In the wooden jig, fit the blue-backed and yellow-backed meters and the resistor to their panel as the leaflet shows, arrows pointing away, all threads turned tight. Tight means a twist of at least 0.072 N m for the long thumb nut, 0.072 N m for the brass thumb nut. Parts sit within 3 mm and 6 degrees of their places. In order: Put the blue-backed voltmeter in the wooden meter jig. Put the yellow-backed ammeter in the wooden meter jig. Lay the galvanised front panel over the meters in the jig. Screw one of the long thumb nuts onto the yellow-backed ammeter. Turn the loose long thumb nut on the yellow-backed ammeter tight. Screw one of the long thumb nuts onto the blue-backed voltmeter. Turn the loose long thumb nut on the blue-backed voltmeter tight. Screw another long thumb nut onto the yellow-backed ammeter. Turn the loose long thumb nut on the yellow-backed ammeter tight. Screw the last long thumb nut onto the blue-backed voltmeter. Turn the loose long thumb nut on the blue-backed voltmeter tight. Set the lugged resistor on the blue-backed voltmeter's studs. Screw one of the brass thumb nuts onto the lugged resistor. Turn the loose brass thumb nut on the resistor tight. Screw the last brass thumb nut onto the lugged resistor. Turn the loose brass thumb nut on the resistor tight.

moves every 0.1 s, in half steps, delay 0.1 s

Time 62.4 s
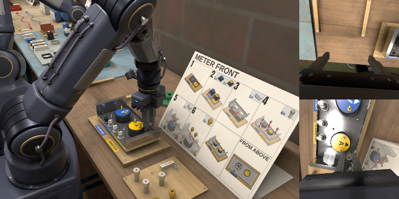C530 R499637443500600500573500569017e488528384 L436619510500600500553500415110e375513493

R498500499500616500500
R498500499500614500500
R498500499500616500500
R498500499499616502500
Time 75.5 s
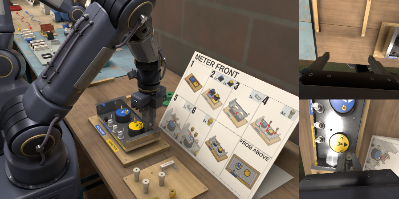C530 R499637443500600500579500561016e488528385 L436619510500600500553500415110e375513493

R498500499501612498500
R498500499501614498500
R498500499501616498500
R500500500501614498500
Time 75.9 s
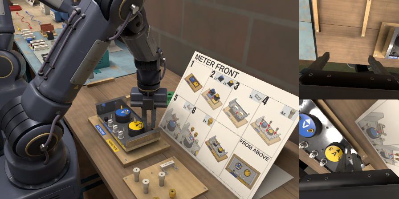C530 R499637443500600500599500483016e484525388 L436619510500600500553500415110e375513493

R500500500501614498500
R500500500501618498500
R500500500501614498500
R498500499500612500500
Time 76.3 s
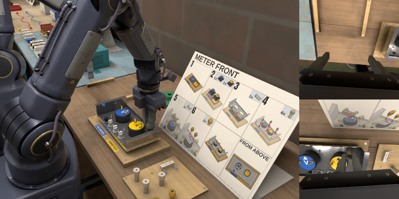C530 R499637443500600500555500417016e479522392 L436619510500600500553500415110e375513493

R499500497500616500500
R499500497501614498500
R499500497501614498500
R498500499500614500500
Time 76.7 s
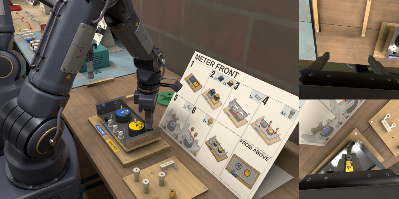C530 R499637443500600500476500403016e474520397 L436619510500600500553500415110e375513493

R498500499500614500500
R498500499501616498500
R498500499501614498500
R498500499500614500500
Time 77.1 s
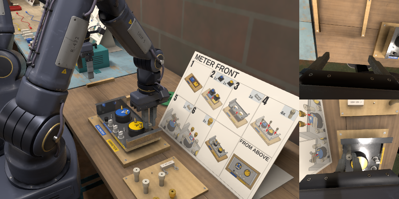C530 R499637443500600500412500452016e468519403 L436619510500600500553500415110e375513493

R498500499500614500500e475498529
R498500499500606500510
R498500499500560500509
R498500499498500499500
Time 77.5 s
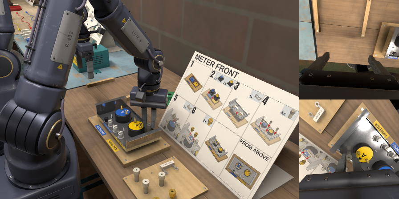C530 R499637443500600500403500526016e463518409 L436619510500600500553500415110e375513493

R498500499500442500500
R499500497500406500500
R501498496500390500500
R499498497500386500500
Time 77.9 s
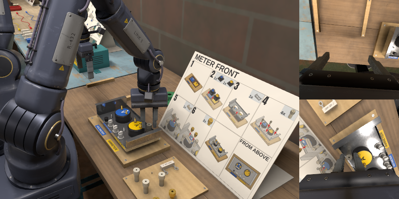C530 R499637443500600500404500472024e466519405 L436619510500600500553500415110e375513493

R498498499500386500500
R498500499500386500500
R498500499500388500500
R501498498500388500500
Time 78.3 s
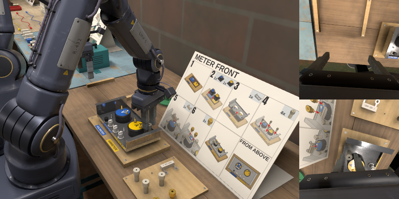C530 R499637443501600500446500416025e470519401 L436619510500600500553500415110e375513493

R500498500500390500500
R498498499499386502500
R498500499499388502500
R499500497500388500500
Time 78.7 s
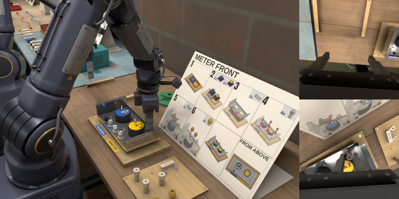C530 R499637443500600500522500403025e475521396 L436619510500600500553500415110e375513493

R499500497500388500500
R498498499500388500500e527514475
R500498500500388500500
R498500499500390500500
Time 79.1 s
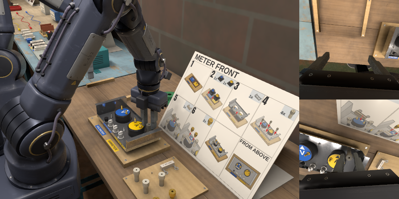C530 R499637443500600500585500448025e481523391 L436619510500600500553500415110e375513493

R498500499500386500500
R498500499500390500500
R498498499498388499500
R498498499498388499500
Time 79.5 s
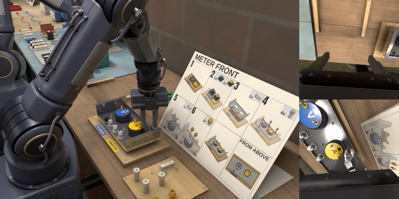C530 R499637443500600500597500525025e485526387 L436619510500600500553500415110e375513493

R498498499500386500500
R499500497499386502500
R499500497500386500500
R498500499500388500500
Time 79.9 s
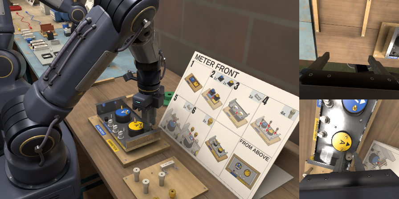C530 R499637443500600500549500587025e490529383 L436619510500600500553500415110e375513493

R498498499500386500500
R500498500500388500500e525524481
R500498500500388500500
R498500499500394500475
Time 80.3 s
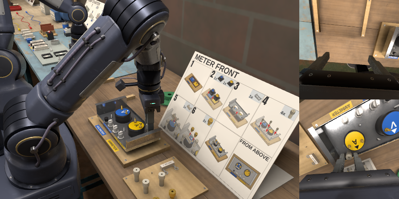C530 R499637443500600500470500596025e494533380 L436619510500600500553500415110e375513493

R498500499500430500500
R498500499500466500500
R498498499500490500500
hold
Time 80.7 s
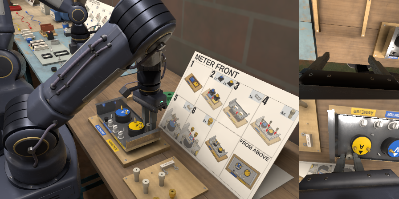C530 R499637443500600500433500575017e497536377 L436619510500600500553500415110e375513493

hold
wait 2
R498498499500544500500
R498500499500590500500
R498500499500612500500
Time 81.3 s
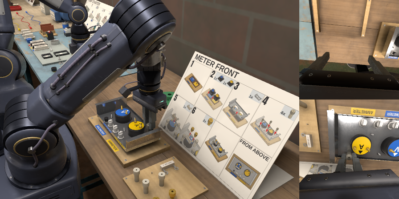C530 R499637443500600500441500581016e496535378 L436619510500600500553500415110e375513493

R497500501500614500500
R497500501501614498500
R497500501501612498500
R498500499500614500500
